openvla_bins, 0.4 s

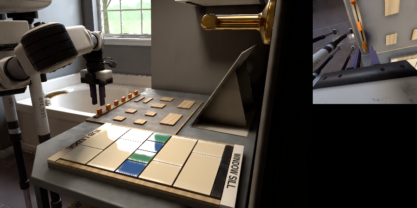R -220 -9 928, 1 95 30, 92 11 -38, 24. Base. Camera 339, 0 -95 -30

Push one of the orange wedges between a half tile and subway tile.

128 139 132 128 128 128 57 128 128 128
